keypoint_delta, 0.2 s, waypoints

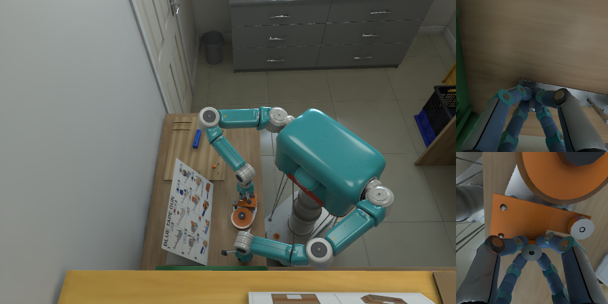R 13 1397 668, 0 100 1, -81 0 59, 20, tips 0 -16 123, 16 0 123, 0 17 123, -18 0 122. L -1 1451 382, 0 100 0, -79 0 61, 1, tips 0 8 123, 8 0 123, 0 -6 123, -6 0 123. Camera 1476, -4 83 55, 100 5 0

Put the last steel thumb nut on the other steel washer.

R498500500518499525485500475t500495500i504500500m500505500r495500501 L500500500504501498496501503t500489494i484496490m497512493r511498494
